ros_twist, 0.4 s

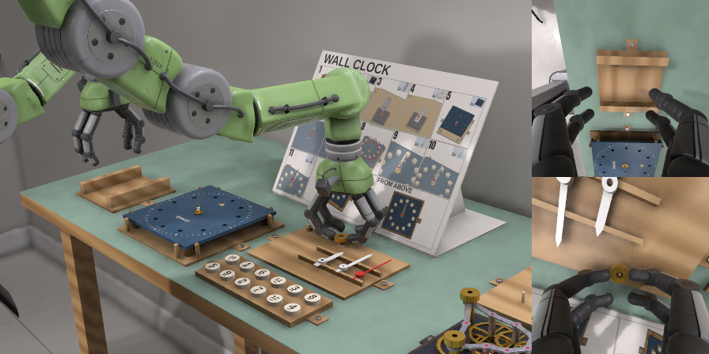R 587 -190 2, 0 0 -100, -36 93 0, 21, tips 18 -19 131, 18 18 131, -18 18 131, -18 -18 131. L 426 305 94, 0 0 -100, 100 0 0, 80, tips 18 48 147, 18 -48 147, -18 -48 146, -18 48 146. Base. Camera -297 -1075 588, 59 73 -35, 76 -64 -6

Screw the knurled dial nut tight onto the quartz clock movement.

right_twist: {linear: {x: 0.000, y: 0.000, z: 0.000}, angular: {x: 0.00, y: 0.00, z: 0.00}}
right_gripper: {position: 0.004}
right_thumb: {thumb_x: 0.000, thumb_y: 0.007, thumb_z: -0.009}
right_index: {index_x: 0.000, index_y: -0.020, index_z: -0.013}
right_middle: {middle_x: 0.000, middle_y: -0.019, middle_z: -0.013}
right_ring: {ring_x: 0.000, ring_y: 0.018, ring_z: -0.013}
left_twist: {linear: {x: 0.000, y: 0.000, z: 0.000}, angular: {x: 0.00, y: 0.00, z: 0.00}}
left_gripper: {position: 0.080}
left_thumb: {thumb_x: 0.000, thumb_y: 0.000, thumb_z: 0.000}
left_index: {index_x: 0.000, index_y: 0.000, index_z: 0.000}
left_middle: {middle_x: 0.000, middle_y: 0.000, middle_z: 0.000}
left_ring: {ring_x: 0.000, ring_y: 0.000, ring_z: 0.000}
cmd_vel: {linear: {x: 0.000, y: 0.000}, angular: {z: 0.000}}
